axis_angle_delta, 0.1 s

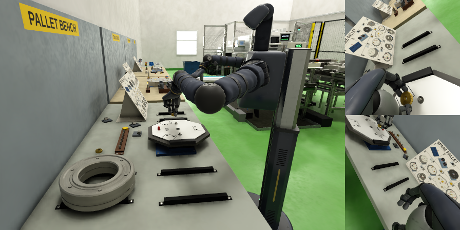R 439 -310 170, 0 1 -100, 57 82 0, 34, tips 15 22 124, 24 71 126, 7 71 126, -10 40 66, -21 39 60. L 435 193 129, 0 0 -100, -72 70 0, 22, tips 15 -29 124, 24 -67 125, 6 -65 125, -10 -43 56, -22 -41 51. Base. Camera 81 1141 463, 34 -88 -32, -93 -36 0

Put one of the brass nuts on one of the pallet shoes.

right position: 0.0 0.0 0.0; gripper: 3.4; thumb: 0.0 0.0 0.0; index: 0.0 0.0 0.0; middle: 0.0 -0.1 -0.1; ring: 0.0 0.0 0.0; little: 0.0 0.0 -0.1
left position: -0.7 -0.9 -2.1; rotation: -0.20 0.28 0.94 1.0; gripper: 0.7; thumb: 0.1 -1.6 -0.5; index: -0.1 0.9 -0.2; middle: 0.0 0.8 -0.3; ring: 0.0 0.0 0.0; little: 0.0 0.0 0.0
base: 0.0 0.0 0.0
